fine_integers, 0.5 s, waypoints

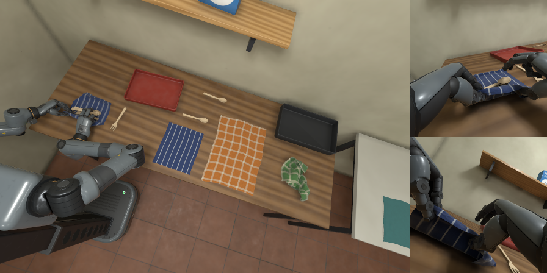R 483 37 58, 76 18 -63, 65 -9 76, 46, tips 17 16 124, 26 78 125, 6 78 125, -13 40 67. L 471 147 56, 16 -55 -82, -98 3 -21, 0, tips 17 -37 125, 24 -50 125, 6 -48 125, -14 -43 57. Base. Camera 139 -585 1146, 35 -2 -94, 24 -96 11
48304,3696,5847,17711,17492,10142,4609,1662,1561,12357,2638,7816,12510,560,7824,12480,-1313,4047,6657,47053,14711,5575,18645,-20474,7762,0,1682,-3747,12454,2373,-5012,12482,560,-4840,12519,-1358,-4309,5659,0,0,0

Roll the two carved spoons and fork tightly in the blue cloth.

48314,3127,5928,17713,17488,10143,4617,1640,1598,12350,2634,7821,12507,560,7828,12476,-1333,4062,6690,47042,14713,5551,18644,-20474,7764,25,1877,-5660,11780,2284,-4034,12112,560,-3893,12002,-1350,-4319,5661,-1,0,0
